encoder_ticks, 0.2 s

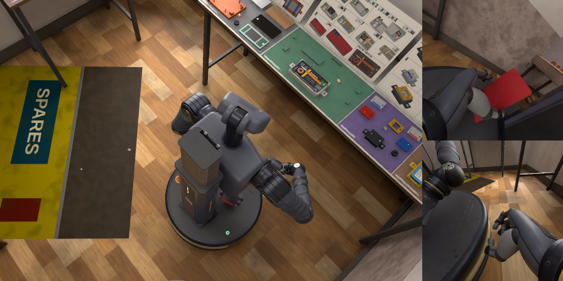R joints 19 30 -60 73 99 -61 -53, 286 -72 282, -61 20 -77, 28 96 4, 11, tips 18 28 107, 18 65 108, 7 43 75, -10 40 66, -21 39 59. L joints -4 22 -68 85 97 -50 -33, 21 -83 339, -89 -34 -31, -36 93 1, 74, tips 15 -2 125, 24 -90 125, 6 -92 125, -10 -43 56, -22 -42 51. Torso joints 355. Base. Camera -400 -314 2164, 29 27 -92, 74 -67 4
2266,2390,1368,2874,3169,1353,1443,11,18,28,107,18,65,108,7,43,75,-10,40,66,-21,39,59,2004,2298,1271,3021,3152,1475,1673,74,15,-2,125,24,-90,125,6,-92,125,-10,-43,56,-22,-42,51,355,0,0,2048

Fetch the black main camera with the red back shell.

2266,2390,1368,2874,3169,1353,1444,11,18,28,108,18,66,108,7,43,75,-10,40,66,-21,39,59,2023,2306,1258,3045,3112,1484,1697,59,16,-12,125,23,-84,125,6,-89,125,-10,-44,55,-21,-41,52,355,0,0,2048
